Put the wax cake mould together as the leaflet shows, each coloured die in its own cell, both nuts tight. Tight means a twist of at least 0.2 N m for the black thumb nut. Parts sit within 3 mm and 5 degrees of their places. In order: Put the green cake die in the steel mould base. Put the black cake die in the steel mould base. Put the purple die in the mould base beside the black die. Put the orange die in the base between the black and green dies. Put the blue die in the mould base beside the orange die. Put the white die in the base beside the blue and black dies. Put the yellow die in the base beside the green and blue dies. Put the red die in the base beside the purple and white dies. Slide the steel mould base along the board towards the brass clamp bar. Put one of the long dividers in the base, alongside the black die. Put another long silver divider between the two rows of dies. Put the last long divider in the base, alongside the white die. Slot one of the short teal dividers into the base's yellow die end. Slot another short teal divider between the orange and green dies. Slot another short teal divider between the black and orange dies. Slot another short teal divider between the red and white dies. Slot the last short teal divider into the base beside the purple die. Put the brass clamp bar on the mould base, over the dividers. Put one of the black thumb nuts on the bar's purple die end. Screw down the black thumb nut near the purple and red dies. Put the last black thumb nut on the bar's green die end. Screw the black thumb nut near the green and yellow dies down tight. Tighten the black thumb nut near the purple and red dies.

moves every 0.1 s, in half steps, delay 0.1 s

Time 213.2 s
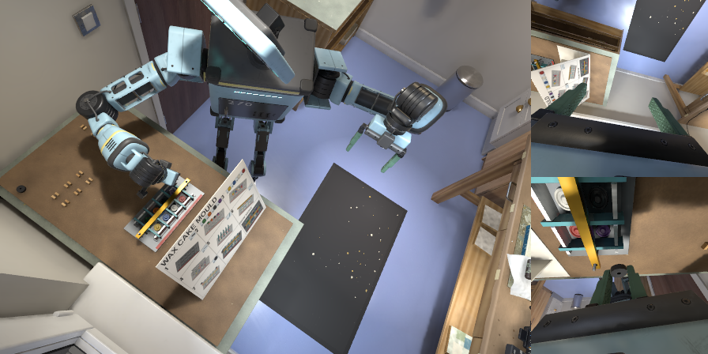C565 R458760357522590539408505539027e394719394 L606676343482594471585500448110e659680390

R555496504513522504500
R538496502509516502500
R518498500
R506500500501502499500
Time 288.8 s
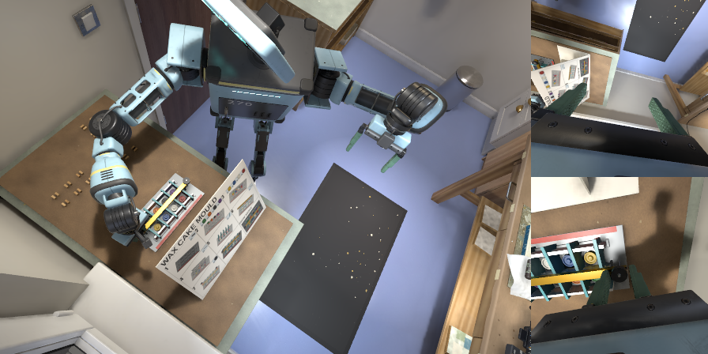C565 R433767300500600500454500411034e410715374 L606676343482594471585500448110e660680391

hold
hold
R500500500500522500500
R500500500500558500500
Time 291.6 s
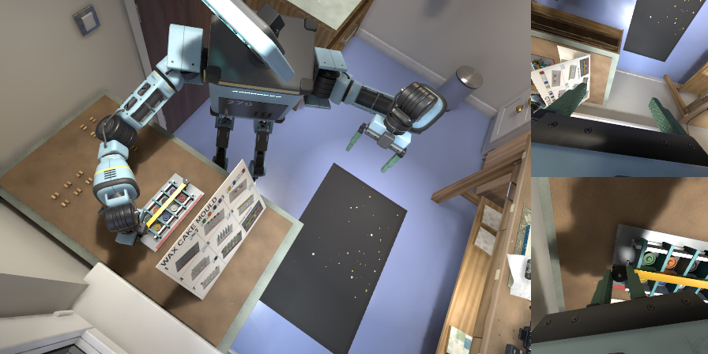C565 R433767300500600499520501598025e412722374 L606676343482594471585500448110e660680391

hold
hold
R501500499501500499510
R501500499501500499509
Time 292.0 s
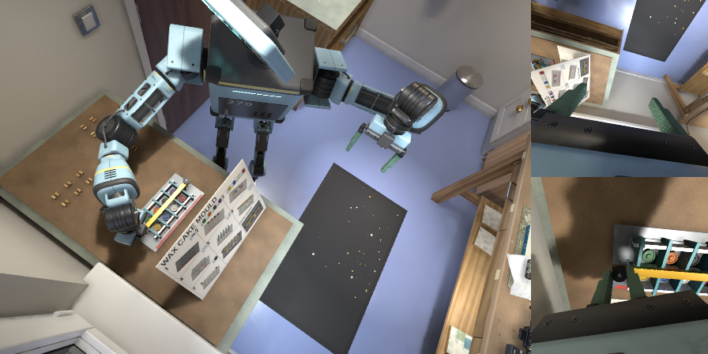C565 R433767300500600499525501597025e413723374 L606676343482594471585500448110e660680391

hold
hold
R500500500500478500500
R500500500500438500500
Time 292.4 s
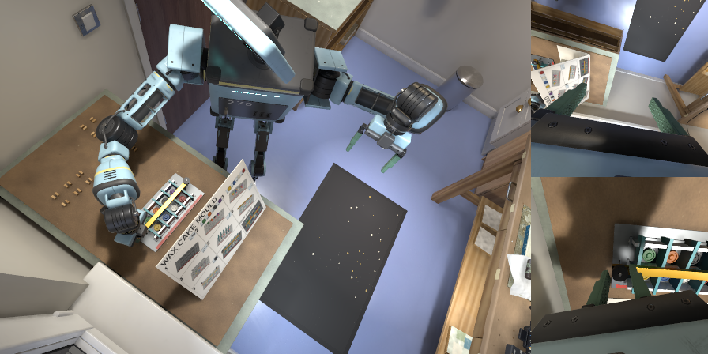C565 R433767300500600500526500597034e413723374 L606676343482594471585500448110e660680391

R500500500500410500500
R500500500500402500500
R500500500499402499500
R500500500499400499500
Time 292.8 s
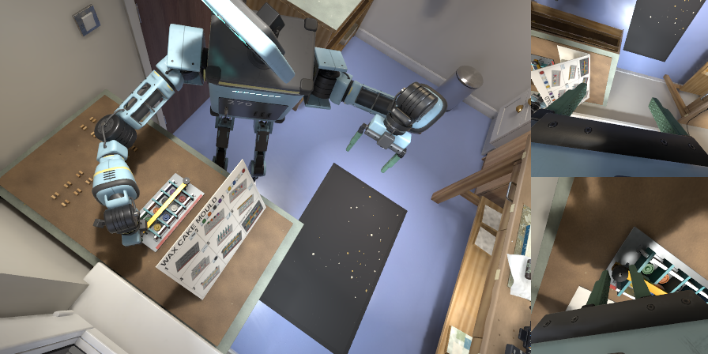C565 R433767300500600500468500595034e412721374 L606676343482594471585500448110e660680391

R500498500497400500500
R500500500497402500500
R500500500499402501500
R500500500500402500500
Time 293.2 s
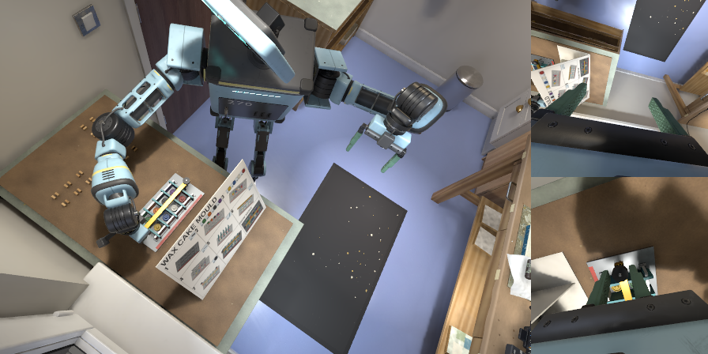C565 R433767300500600500412500548034e411719374 L606676343482594471585500448110e660680391

R500500500500400500500
R500500500499400499500
R500500500499402499500
R500500500499402499500
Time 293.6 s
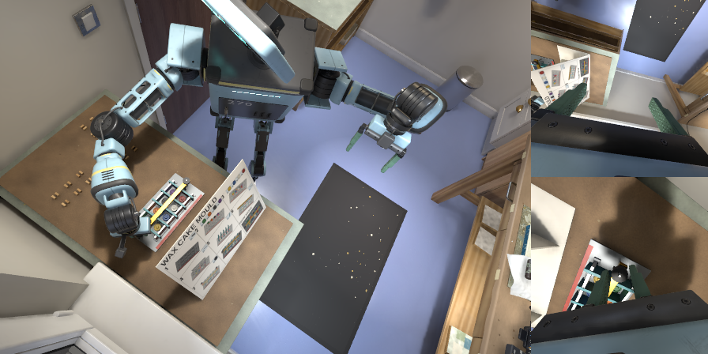C565 R433767300500600500403500475034e411717374 L606676343482594471585500448110e660680391

R500500500499424501500
R500500500499462501500
hold
hold
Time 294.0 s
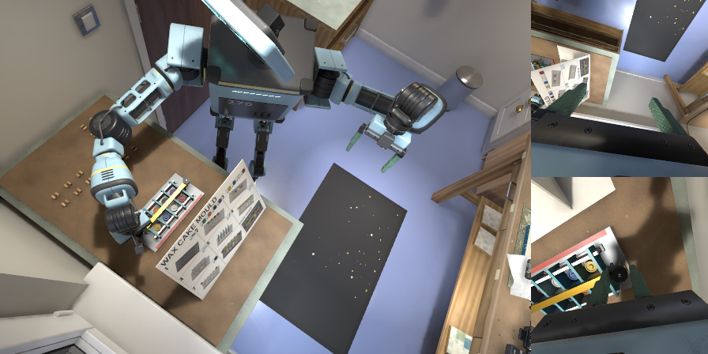C565 R434767300500600500430500429034e410716374 L606676343482594471585500448110e660680391

R500500500501502499481
hold
R500500500500500500500
hold
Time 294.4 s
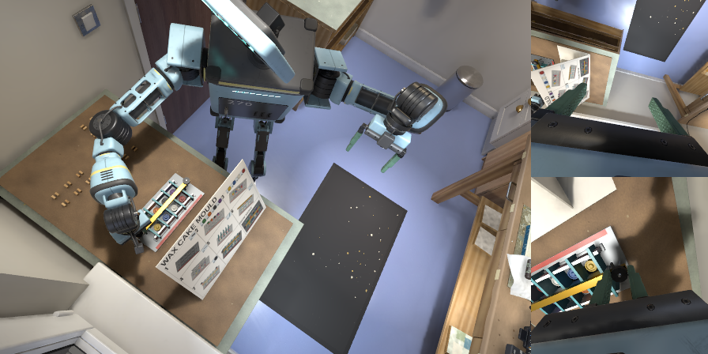C565 R433767300500600500429501429027e410716374 L606676343482594471585500448110e660680391

R500500500500522500500
R500500500500562500500
R500500500501590501500
R500500500501598501500
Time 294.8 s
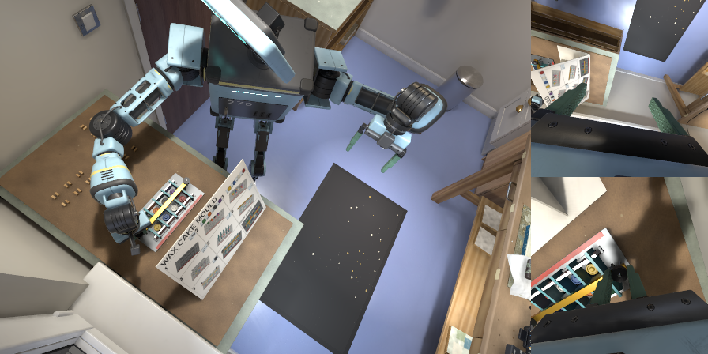C565 R433767300501600500416500446027e410716374 L606676343482594471585500448110e660680391

R500500500500598500500
R500500500500600500500
R500500500503600500500
R501500501503600500500
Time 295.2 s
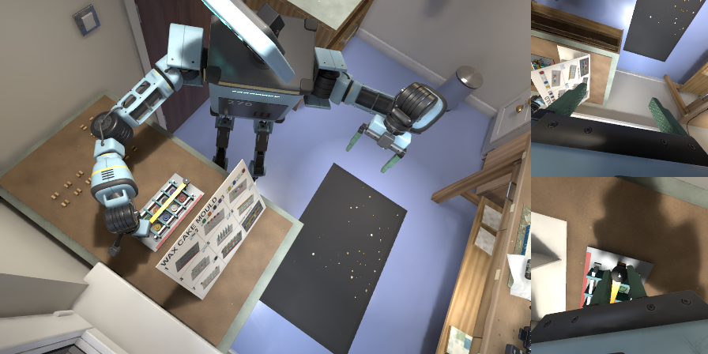C565 R433767300500600500401500517027e411718374 L606676343482594471585500448110e660680391

R501500501500600500500
R501500499500600500500
R501500499501584499500
R501500499501558499500
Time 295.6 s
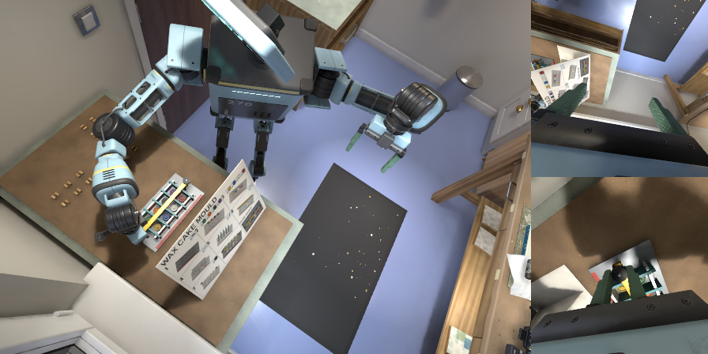C565 R433767300500600500439500579025e411720374 L606676343482594471585500448110e660680391

R501500499501542499500
R501500499500536500500
R501500499500534500500
R500500500500488500500
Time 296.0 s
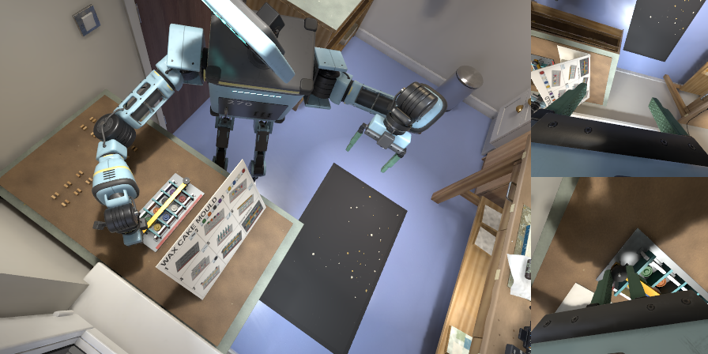C565 R433767300500600500471500596025e412721374 L606676343482594471585500448110e660680391

hold
hold
hold
hold
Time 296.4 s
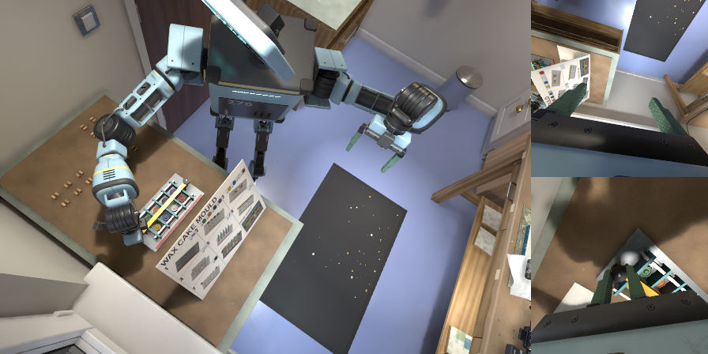C565 R433767300500600500466500594025e412720374 L606676343482594471585500448110e660680391

R500500500500506500500
R500500500500512500500
R500500500500514500500
R500500500500514500500
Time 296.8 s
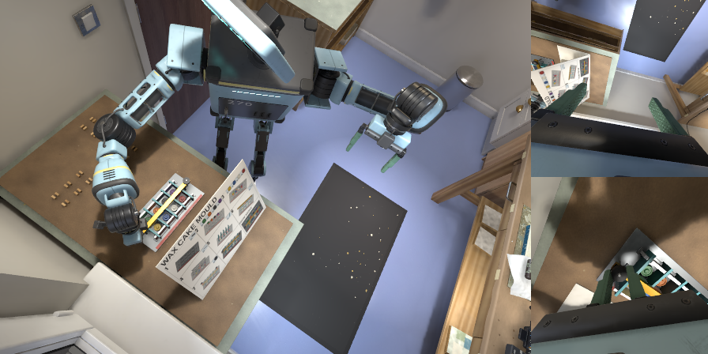C565 R433767300500600500471500596025e412720374 L606676343482594471585500448110e660680391

R500500500500510500500
hold
hold
R500500500500508500500
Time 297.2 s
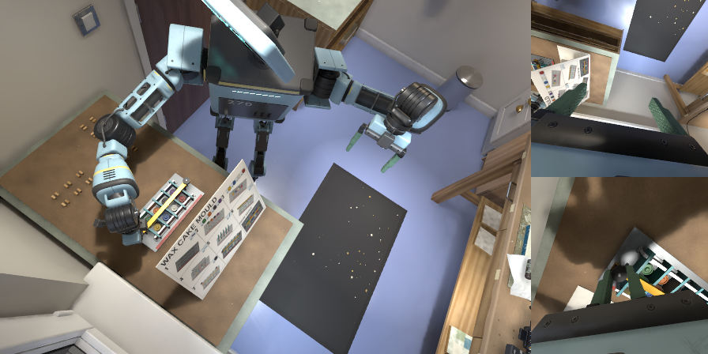C565 R433767300500600500475500597025e412721374 L606676343482594471585500448110e660680391

R500500500500514500500
R500500500500516500500
R500500500500514500500
R500500500500510500500
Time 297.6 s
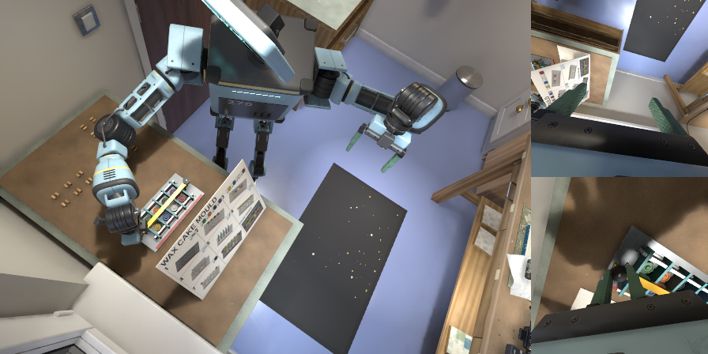C565 R433767300500600500483500599025e412721374 L606676343482594471585500448110e660680391

hold
hold
R500500500500508500500
R500500500500514500500
